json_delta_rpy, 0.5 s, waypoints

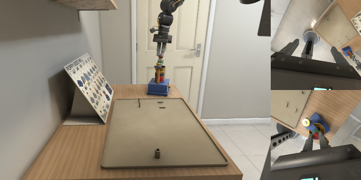R 173 -697 1108, 17 4 -99, 24 -97 0, 21. L 455 -50 1431, 0 0 -100, 0 -100 0, 110. Base. Camera 876 193 1275, -48 -81 -34, -86 51 -1

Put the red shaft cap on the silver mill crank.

{"right": {"position": {"x": -0.2, "y": 0.2, "z": -4.7}, "rotation": {"roll": 0.0, "pitch": -0.1, "yaw": 0.2}, "grip": 0.32}, "left": {"position": {"x": 0.0, "y": -0.1, "z": 0.0}}, "base": {"forward": -0.2, "left": 0.0, "turn_left": 0.0}}
